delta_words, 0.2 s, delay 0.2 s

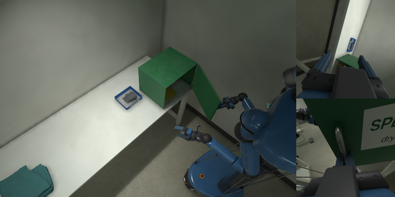R 588 1278 851, -91 36 -21, -23 0 97, 12. L 230 1258 613, -76 45 47, -39 -89 24, 85. Base. Camera 2270, 0 80 59, 100 0 0

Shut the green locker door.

R left 65 near 14 cw 7 close 4 L away 1 tipaway 0 B500500500
